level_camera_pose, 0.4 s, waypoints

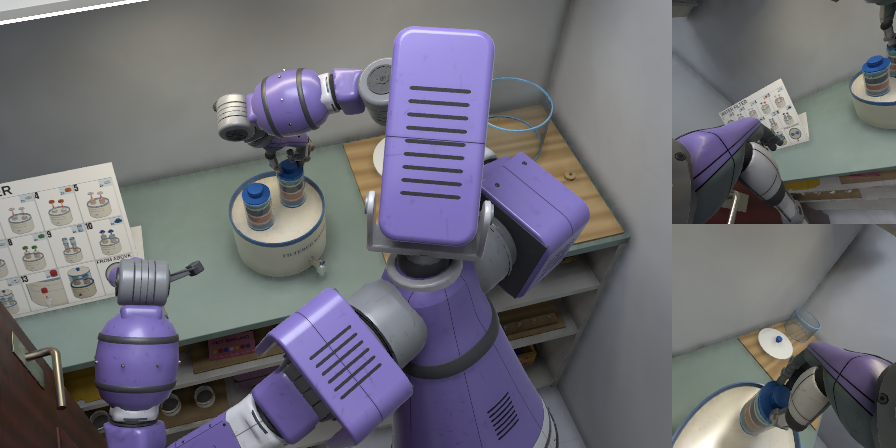R -131 1072 1026, 0 100 0, 85 0 53, 34, tips 14 22 125, 23 71 126, 7 71 125, -10 42 60. L -356 1027 657, -1 100 0, 60 0 -80, 96, tips 15 13 123, 21 -106 124, 4 -106 125, -13 -107 122. Base. Camera 1307, -2 78 63, 100 3 0
R467768506500600500585500553034t500500500i500500500m500500500r500500500 L411757414499600500560500420096t500500500i500500500m500500500r500500500 B500500500

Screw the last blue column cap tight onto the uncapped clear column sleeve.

R467767506500600500551500586039t500499500i500502500m500502500r500499506 L411757414500600500559500420096
